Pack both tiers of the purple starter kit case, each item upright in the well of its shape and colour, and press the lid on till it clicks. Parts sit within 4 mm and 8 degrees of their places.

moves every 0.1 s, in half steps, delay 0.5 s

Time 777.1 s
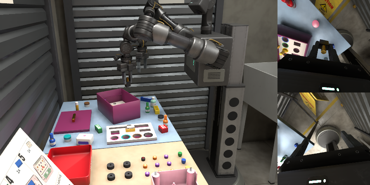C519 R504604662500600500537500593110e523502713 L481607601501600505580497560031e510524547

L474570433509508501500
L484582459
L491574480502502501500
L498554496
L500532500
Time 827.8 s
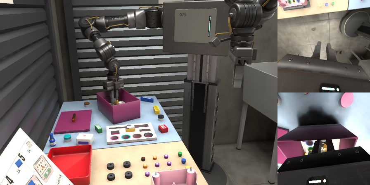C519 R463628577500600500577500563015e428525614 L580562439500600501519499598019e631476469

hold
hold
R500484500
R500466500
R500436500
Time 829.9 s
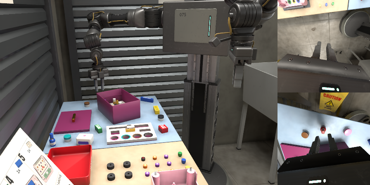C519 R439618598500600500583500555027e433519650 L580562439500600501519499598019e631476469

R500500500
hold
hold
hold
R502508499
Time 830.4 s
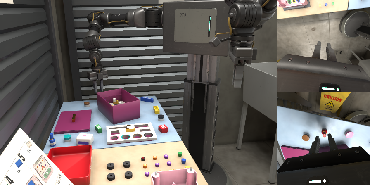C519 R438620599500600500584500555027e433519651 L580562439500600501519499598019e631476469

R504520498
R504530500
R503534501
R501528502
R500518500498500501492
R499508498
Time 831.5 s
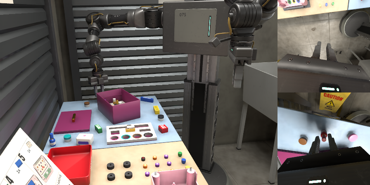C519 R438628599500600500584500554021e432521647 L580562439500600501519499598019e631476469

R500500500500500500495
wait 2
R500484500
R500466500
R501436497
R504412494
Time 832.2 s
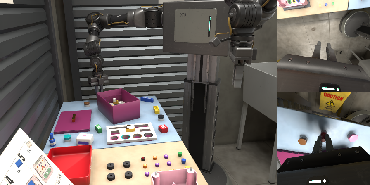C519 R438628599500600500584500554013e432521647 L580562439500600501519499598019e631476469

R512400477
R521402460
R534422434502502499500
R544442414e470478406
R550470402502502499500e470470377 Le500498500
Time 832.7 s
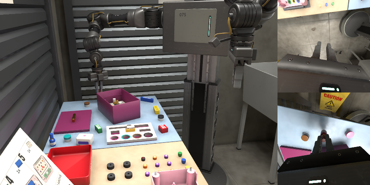C519 R438619598500600499584501555013e433519650 L580562439500600501519499598019e631476469

R554486396500502500500e479460362
R554496396500504500500e487462361
R553496399e499468364
R554500398499504498500
R554500396
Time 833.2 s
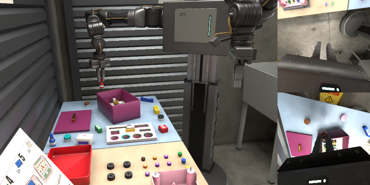C519 R446599584500600500584500554013e431515642 L580562439500600501519499598019e631476469

R554500396
R553500399500502500500
R549506409500504500500
R540508424e532500417
R527512448
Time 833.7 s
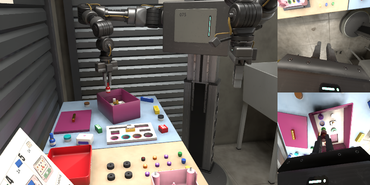C519 R457598560500600500586500551013e428507607 L580562439500600500519499598019e631476470

R513512472
R504510489
hold
hold
R501498502
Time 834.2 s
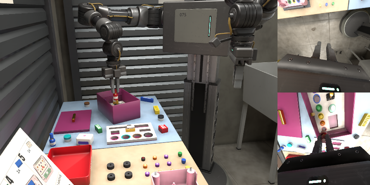C519 R471600535500600501587499549013e435507579 L580562438500600501519499598019e631476470

hold
hold
hold
R500514500
R501530502
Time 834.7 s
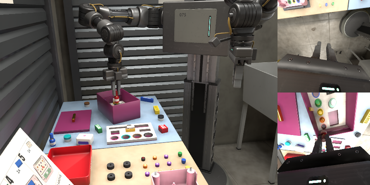C519 R472601532500600500587500549013e437508575 L580562439500600501519499598019e631476470

R501554502
R501568502
R501570502
R500562500
R500546500498500501500
R501534502
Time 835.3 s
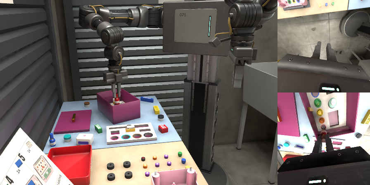C519 R472605533500600500587499549013e437510575 L580562439500600501519499598019e631476470

R500528500
R500530500
R500528500e506514493
R501522502
R502510499
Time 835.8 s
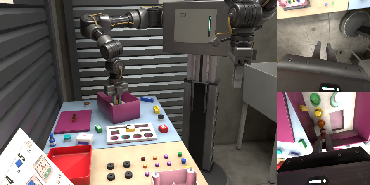C519 R472620533500600500587500549013e438520573 L580562439500600501519499598019e631476470

hold
hold
hold
R500500500500500500510
R500500500500500500506
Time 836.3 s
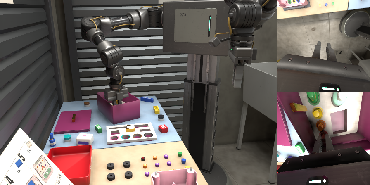C519 R472627533500600500587500549013e439525572 L580562439500600501519499598019e631476470

hold
hold
hold
hold
hold
hold
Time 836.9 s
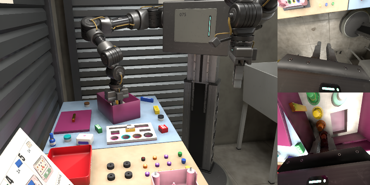C519 R472627533500600500587500549023e439525572 L580562439500600501519499598019e631476470

R501490502
R501474502
R500450500
R500432500
R500428500
R500436500
R500454500
R500470500
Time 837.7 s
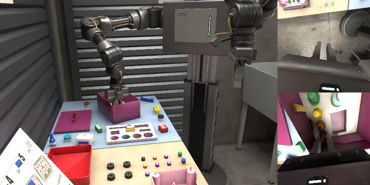C519 R472625533500600500587500549019e439523572 L580562439500600501519499598019e631476470

R500486500
hold
hold
hold
hold
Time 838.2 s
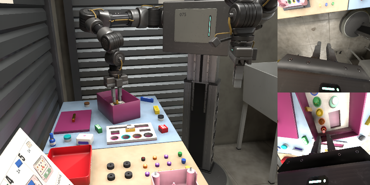C519 R472609533500600500587500549019e437514575 L580562439500600501519499598019e631476470

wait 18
B500500501
hold
hold
hold
hold
hold
hold
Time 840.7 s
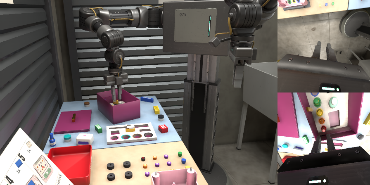C519 R472608533500600500587500549019e437512575 L580562439500600501519499598019e631476470

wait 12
B497500500
B487500500
B475500500
B469500500
B476500500
hold
B499500501
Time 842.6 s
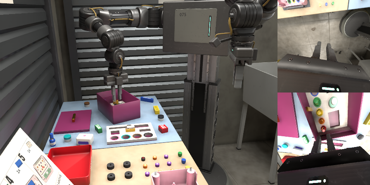C519 R472608533500600500587500549019e437512575 L580562439500600501519499598019e631476470

B502500503
B501500506
B501500508
B500500510
B499500511
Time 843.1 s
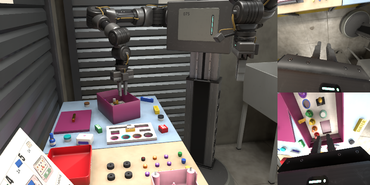C519 R478606545499600499587501549019e442512585 L587560451500600500519500598019e637476480

B499500513
B500500514
B501500515
B500500516
B500500517
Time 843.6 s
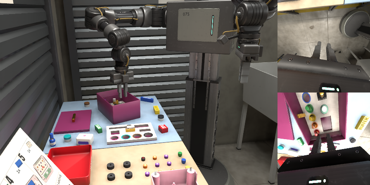C519 R479607540500600500586500552019e443512581 L590561449500600500516500599019e639476480

B500500518
B500500518
B500500518
B500500517
B500500517
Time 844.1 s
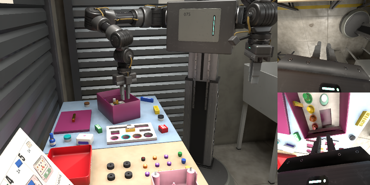C519 R483608533500600500583500556019e445512573 L599562448500600501511499599019e646476483

B500500516
B500500516
B500500515
B500500513
B500500512
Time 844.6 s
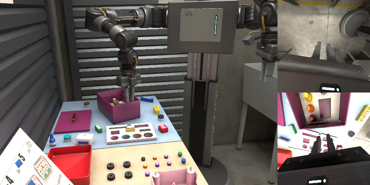C519 R488608526500600500579500561019e447512564 L609562449500600501504499600019e655476487

B500500510
B500500508
B500500506
B500500505
hold
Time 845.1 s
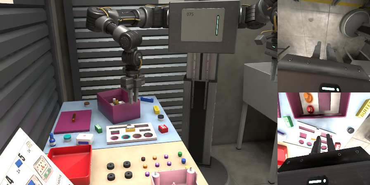C519 R493608521500600500575500566019e450512556 L618562450500600501499499600019e661476491

hold
hold
hold
hold
hold
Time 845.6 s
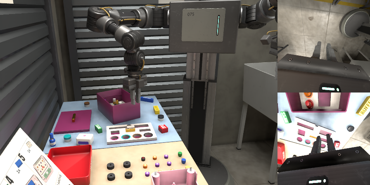C519 R496608518500600500574500568019e452512551 L622562451500600501496499600019e665476493

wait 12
B499500500
B491500500
B476500500
B461500500
B451500500
B448500499
B454500499
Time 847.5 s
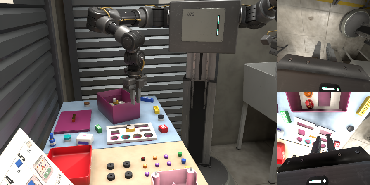C519 R496608518500600500574500568019e452512551 L622562451500600501496499600019e665476493

B465500500
B482500500
B496500504
B502500514
B501500529
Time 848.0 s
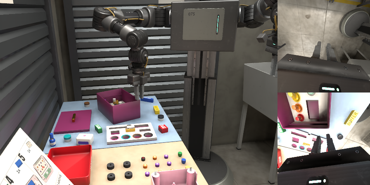C519 R501607538500600500574500568019e457512571 L627562471500600501496499600019e670476512

L507496507 B500500542
R507494505 B499500553
B499500562
R504502496 L502502498 B500500569
B501500574
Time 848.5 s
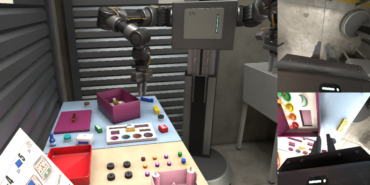C519 R504608545500600500573500569019e460512578 L631562479501600501495499600019e674476522

B500500577
B500500578
L503498504 B500500575
R500498502 B500500571
B500500563
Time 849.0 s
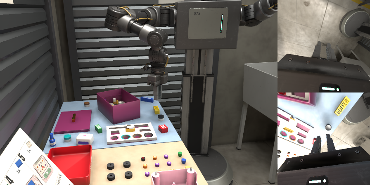C519 R526607528500600500558500582019e476512551 L664562490500600501475499597019e697476539

B500500553
B500500543
R496500500 L496498500 B500500531
B500500517
R496500500 L495500496 B501500503
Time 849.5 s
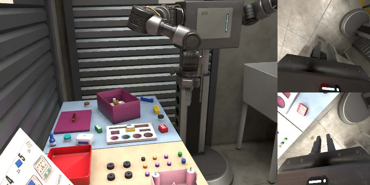C519 R560607512500600500533500594019e506512520 L703562513500600501449499586019e721476570

L495500496 B503500493
B507500484
B510500475
R498500499 L499500497 B514500466
B518499458
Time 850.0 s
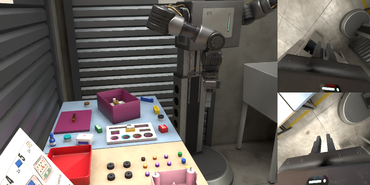C519 R578607507500600500519500598019e524512508 L720562529500600500438499578019e730476588

L497500497 B522499450
B524499444
L497500497 B526499439
B529498432
R498500502 B531498427
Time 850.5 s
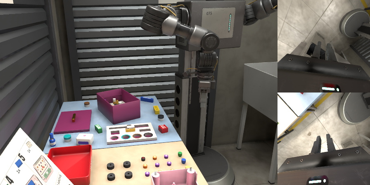C519 R571607505500600500525500597019e516512509 L714562517500600501443499582019e727476575

L496500499 B533498424
B535497421
B536497418
B536497417
B536497417
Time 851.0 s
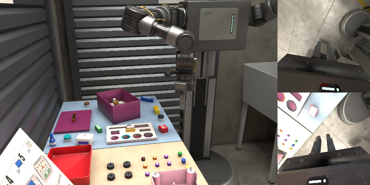C519 R546607502500600500546500589019e493512518 L688562483500600501462499592019e713476537

B536497417
B535497419
B534497422
B532497426
L501498502 B531497429
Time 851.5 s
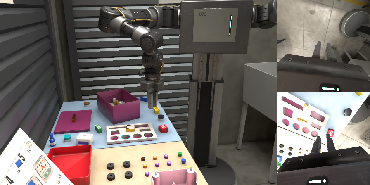C519 R511608506500600500570500572019e466512537 L641562446500600501491499600019e682476490

B529498434
B526498442
B523498447
R503498501 B521498452
L503498500 B517499461
